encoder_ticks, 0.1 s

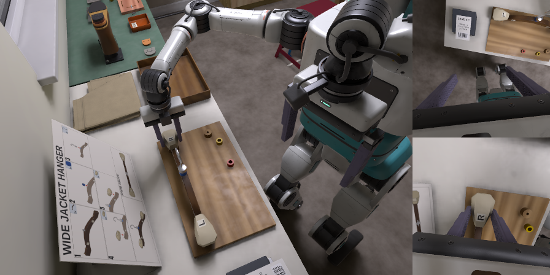R joints 92 64 -98 95 -90 84 -40, 470 -372 62, 0 0 -100, -95 31 0, 51. L joints 135 25 -97 93 131 -101 70, 372 86 360, 0 0 -100, 0 -100 0, 128. Torso joints 312. Base. Camera 698 237 820, -33 -54 -77, -79 61 -9
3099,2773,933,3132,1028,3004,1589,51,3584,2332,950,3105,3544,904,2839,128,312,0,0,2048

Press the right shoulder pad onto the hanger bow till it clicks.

3088,2770,928,3127,1023,2990,1588,41,3583,2329,949,3100,3544,903,2837,128,312,0,0,2048
